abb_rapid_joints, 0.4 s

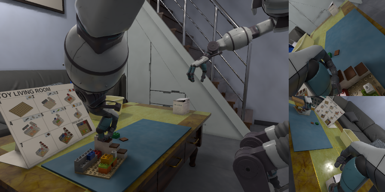R joints 80 97 -68 119 105 -34 -36, 541 -459 276, 1 0 -100, 70 71 1, 50, tips 22 23 153, 30 93 155, 6 93 154. L joints 92 71 -93 100 106 -27 -68, 628 361 74, 17 5 -98, -30 95 -1, 0, tips 25 -48 130, 29 -65 130, 9 -54 84. Torso joints 289. Camera 105 865 369, 55 -82 -16, -83 -56 1
T_ROB_R: MoveAbsJ [80.4,96.7,-68.0,118.6,105.5,-34.2,-36.1], vmax, fine, tool0;
T_ROB_R: g_MoveTo 49.9;
T_ROB_R: Set_thumb [21.7,22.7,153.1];
T_ROB_R: Set_index [29.8,93.0,154.8];
T_ROB_R: Set_middle [5.9,93.0,154.4];
T_ROB_L: MoveAbsJ [91.8,70.9,-92.8,100.0,106.1,-26.6,-68.1], vmax, fine, tool0;
T_ROB_L: g_MoveTo 0.0;
T_ROB_L: Set_thumb [24.7,-47.9,129.8];
T_ROB_L: Set_index [28.5,-65.4,129.8];
T_ROB_L: Set_middle [9.0,-54.2,83.9];
Set_torso [288.5];

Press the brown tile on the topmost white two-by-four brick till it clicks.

T_ROB_R: MoveAbsJ [80.5,96.6,-67.8,118.6,105.1,-34.5,-35.6], vmax, fine, tool0;
T_ROB_R: g_MoveTo 49.6;
T_ROB_R: Set_thumb [21.7,23.0,153.1];
T_ROB_R: Set_index [29.8,93.2,154.9];
T_ROB_R: Set_middle [5.8,92.9,154.4];
T_ROB_L: MoveAbsJ [91.3,70.6,-93.1,99.5,105.8,-26.2,-68.6], vmax, fine, tool0;
T_ROB_L: Set_thumb [24.7,-45.8,131.8];
T_ROB_L: Set_index [27.5,-68.6,133.8];
T_ROB_L: Set_middle [9.0,-54.2,79.9];
